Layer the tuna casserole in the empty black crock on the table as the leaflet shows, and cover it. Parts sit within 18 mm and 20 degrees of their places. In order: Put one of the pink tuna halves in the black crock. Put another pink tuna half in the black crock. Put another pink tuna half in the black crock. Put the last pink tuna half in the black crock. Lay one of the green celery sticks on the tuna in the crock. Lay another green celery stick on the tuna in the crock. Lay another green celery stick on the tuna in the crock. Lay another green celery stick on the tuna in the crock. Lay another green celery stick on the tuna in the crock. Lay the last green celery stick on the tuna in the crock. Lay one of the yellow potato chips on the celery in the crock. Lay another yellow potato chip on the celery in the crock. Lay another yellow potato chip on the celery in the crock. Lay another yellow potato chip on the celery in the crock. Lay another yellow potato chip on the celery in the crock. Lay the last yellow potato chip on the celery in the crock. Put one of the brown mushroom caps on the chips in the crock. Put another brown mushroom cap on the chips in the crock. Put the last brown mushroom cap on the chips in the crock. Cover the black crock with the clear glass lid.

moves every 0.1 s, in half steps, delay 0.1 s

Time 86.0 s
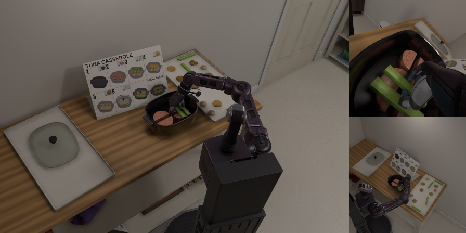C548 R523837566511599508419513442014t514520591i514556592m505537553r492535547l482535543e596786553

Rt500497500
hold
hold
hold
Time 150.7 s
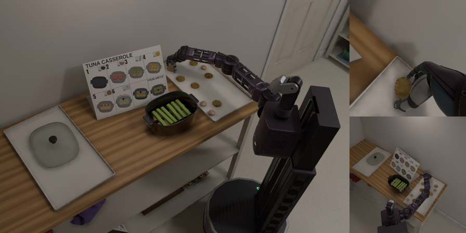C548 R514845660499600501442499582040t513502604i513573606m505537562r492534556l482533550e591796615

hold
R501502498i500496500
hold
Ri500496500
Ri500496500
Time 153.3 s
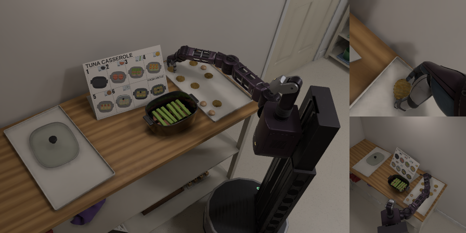C548 R514844660499600501442499582033t513503605i513562605m505537559r492534553l483533548e591796615

Rr500500498
Rm500500497r500500498l500500498
hold
Rt500514500m500500498r500500498l500500498
Rm500500498r500500498
Rt500511500i500492499m500500498r500500498l500501498
R501500498t500508500i500494499m500501498r500501498
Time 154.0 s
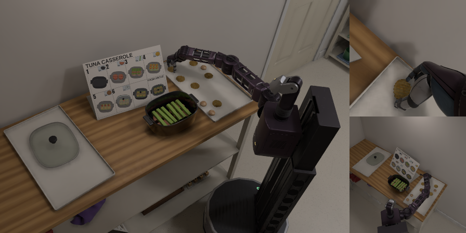C548 R514844660499600501442499582033t513504605i513562605m505537554r492533549l482533545e591796615

R501496498t500507500i500495499m500501500r500501499
R502488499t501505500i501496500m500500501r499502500l500501501
R502474499i501497500m500499503r499501501l500500501
R501456496500496500500t500502500i500498500m500499503r500500503l500500502
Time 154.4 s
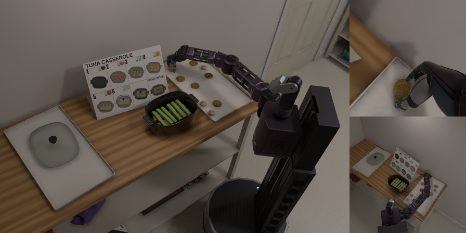C548 R514842661499600501442499582033t513504605i513563606m505537555r491535549l482534544e592795615

R503440482500488500500m500500504l500499503
R507424462500476500500m500500503r500499503
R513424433500466500500
R515440406500460500500e562480525
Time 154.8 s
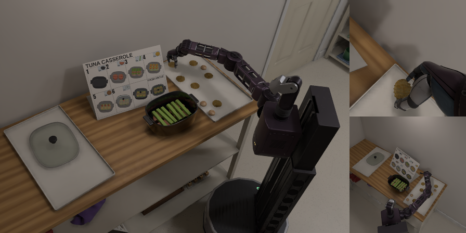C548 R515829654499600501431499572034t513503605i512563606m505537559r492534552l482533547e598790618

R514460387500456500500e556484521
R512470381500452500500
R507474379498450499500
R501476379498448499500
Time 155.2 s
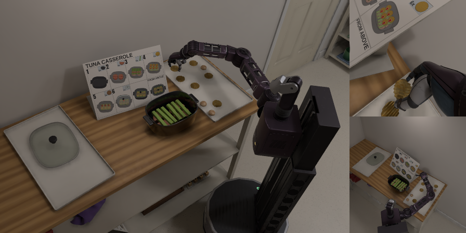C548 R518822631498600501411498546034t513503605i512563606m505537559r491534552l482533547e607788622

R496480376498446499500
R490482378498446501500
R484484377498446501500
R478484377499446498500
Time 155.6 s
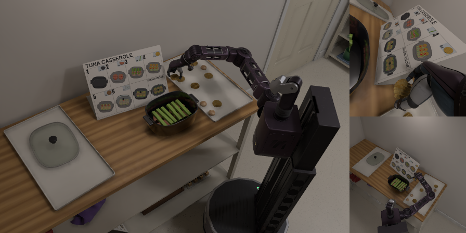C548 R516818604498600500400498506035t513503605i512563606m505537559r491534552l482533547e605788621

R472486379499448498500e449486478
R468490378498448501500e444488473
R463492384498450501500e438490466
R459494385498452501500e431492458
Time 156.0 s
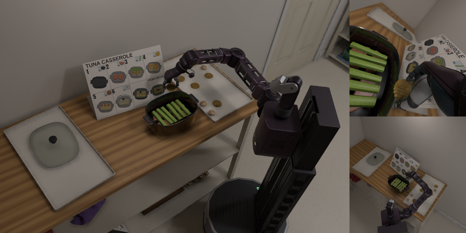C548 R510816583498600500403498474035t513503605i512563606m505537559r491534552l482533547e593785615

R454496389500454500500
R453498393500458500500
R457504406498466501500
R466514427498474501500
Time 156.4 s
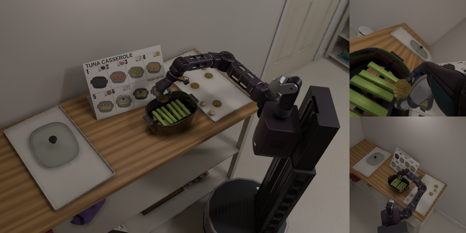C548 R501816561499600499415499447035t513503605i512563606m505537559r491534552l482533547e579785604

R478518454500482500500
R492510480501492502500
hold
hold
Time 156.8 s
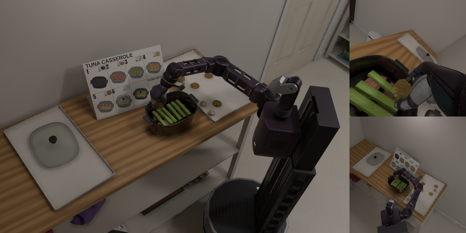C548 R498818556499600499419498441035t513503605i512563606m505537559r491534552l482533547e575786600

hold
hold
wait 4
R502516499
R502532499
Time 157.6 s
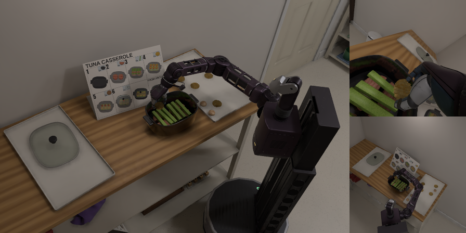C548 R498819556499600499419498441035t513503605i512563606m505537559r491534552l482533547e575787601

R502542499
R501542498
R503538497e504514505
R503528497e503504503
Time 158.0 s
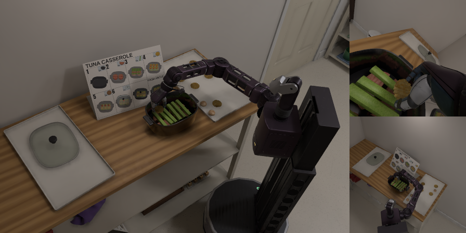C548 R498827556499600499419498441035t513503605i512563606m505537559r491534552l482533547e575791601

R502520499e501506502
R502514499t499502500i500498500m500500501r500500501
R501508498t500501500i500499500r500500501
Rt500499500i500501500m500500499r500500499
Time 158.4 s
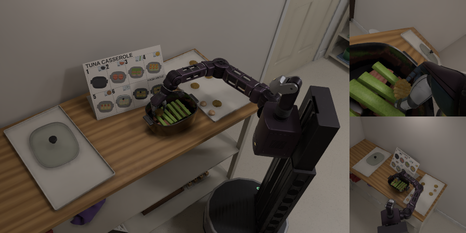C548 R498831556499600499419498441035t512503604i512564606m505537560r491534553l482533547e575792602

Rt500497500i500503500m500500499r500500499
Rt500495500i500505500
Rt500495500i500511500m500500502r500500502l500500501
Rt501500500m500500503
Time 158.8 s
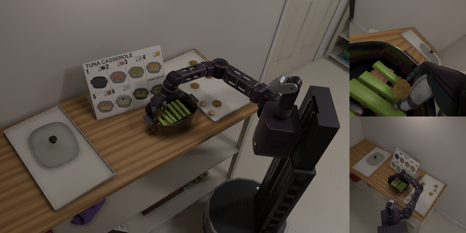C548 R498831556499600499419498441042t512498604i512569606m505537559r491534553l482533548e575792602

Rt500505500l501499502
Rt500506500i501501499m500500502r500500502l501500501
Rl501500501
Rl500500501
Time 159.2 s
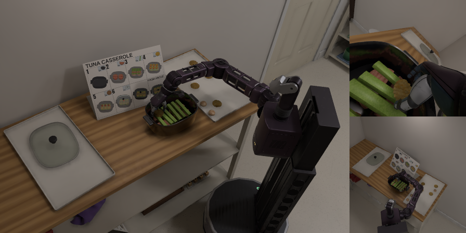C548 R498831556499600499419498441040t512503604i513575605m505537562r492534555l482533549e575792602

hold
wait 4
R502482499
R502464499
R501446498
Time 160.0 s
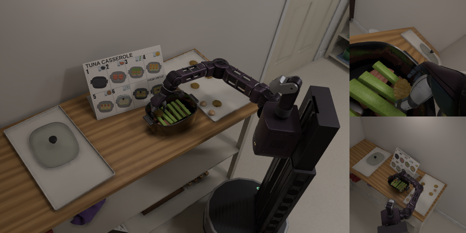C548 R498829556499600499419498441040t512503604i513575605m505537562r492534556l482533550e575791602

R501436498
R501436498
R501442498499500498500
R501462498
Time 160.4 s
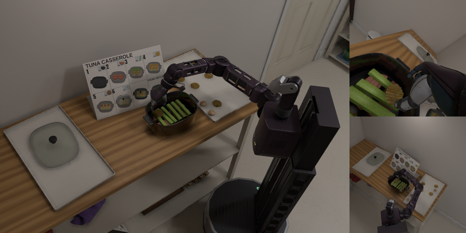C548 R498817556499600499419498441040t512503604i513575605m505537562r492534556l482533550e575786600

hold
hold
hold
B499500495
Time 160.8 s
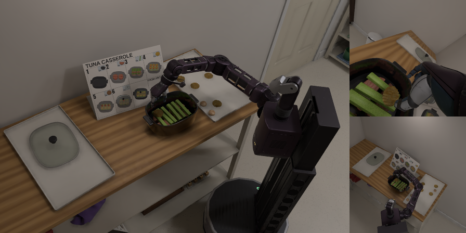C548 R498814556500600498419499441040t512503604i513575605m505537562r492534556l482533550e574785600

B498502482
B496504464
B494505450
B493505442
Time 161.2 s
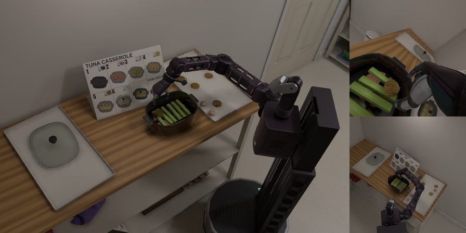C548 R505814568500600498414499449040t512503604i513575605m505537562r492534556l482533550e585785605

B493506441
B493505449
B495504462
B498502480
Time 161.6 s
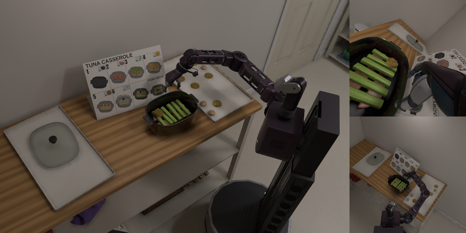C548 R519814586499600498407499463040t512503604i513575605m505537562r492534556l482533550e603785610

hold
hold
hold
hold
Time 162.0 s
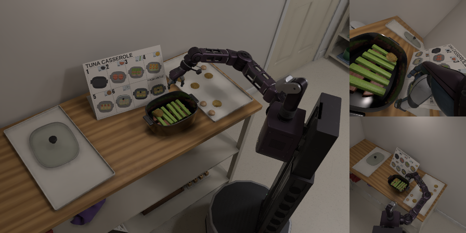C548 R519814588499600498407499464040t512503604i513575605m505537562r492534556l482533550e604785610

R519500515
R537504539500502500500t500499500i500502500
R557508564500504500500
R569510577500506500500
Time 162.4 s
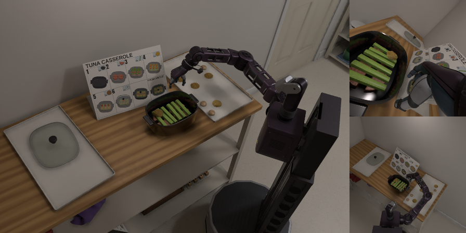C548 R524815593499600498406499465040t512503604i513576605m505537562r492534556l482533550e611786615

R577512583500506500500
R578512585502506499500
R578510585502506499500e580508524
R576510586500506500500e577508519
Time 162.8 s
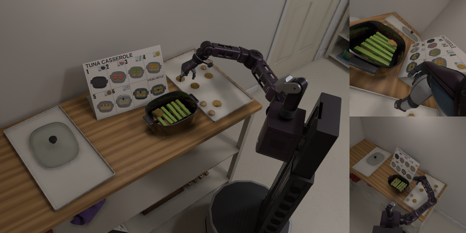C548 R541818613499600499405498469041t512503604i513577605m505537562r492534556l482533550e627789621

R576510586500506500500e573510514
R578512585502506499500e564506510
R578512587502506499500
R576510586500506500500
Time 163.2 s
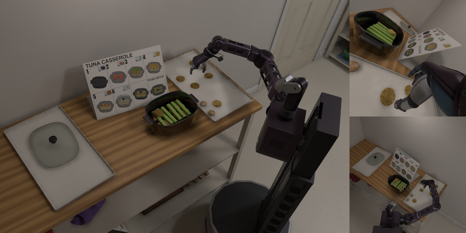C548 R554820629498600500404498473041t512503604i513577605m505537562r492534556l482533550e641791624

R575514584499506498500
R569520577501506498500
R550532556502504499500
R531540533
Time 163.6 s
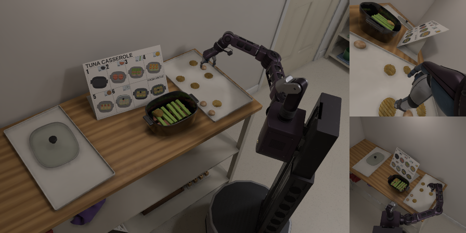C548 R569824646499600500403498477041t512503604i513577605m505537562r492534556l482533550e649793624

R512528513500502500500
R503512503
hold
hold
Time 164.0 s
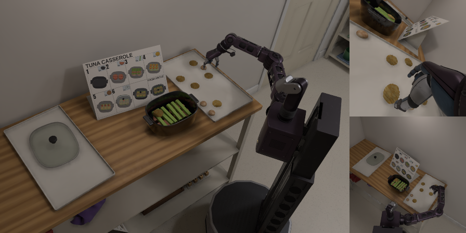C548 R571829649498600499403498478041t512503604i513577605m505537562r492534556l482533550e651794624

hold
R501526498
R501552496
R501558498
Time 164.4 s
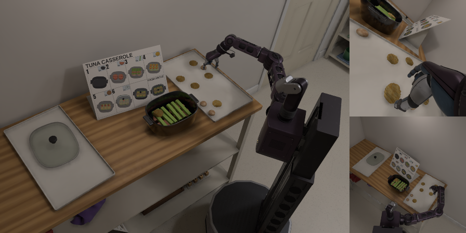C548 R571836649498600499403498478041t512503604i513577605m505537562r492534556l482533550e651796624

R499548498502500499500
R499538498
R499528496
R501520498
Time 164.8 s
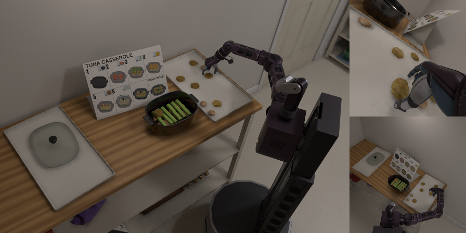C548 R571843649499600500403499478041t512503604i513577605m505537562r492534556l482533550e651798624

R499516498
hold
hold
R501502498
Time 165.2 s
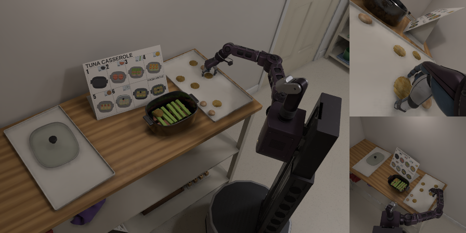C548 R571844649499600500403499478042t512502604i513577605m505537562r492534556l482533550e651798624

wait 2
Rt501505500i500493500
R499504498
Ri500493500
Rt501505500i500494500
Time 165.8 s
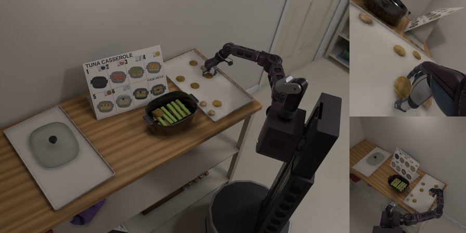C548 R572845649499600500402499478037t512503604i513569605m505537562r492534556l482533550e651798624

Ri500495500
Rt501501500i500495500
Ri500495500
Rt500505500i500498500
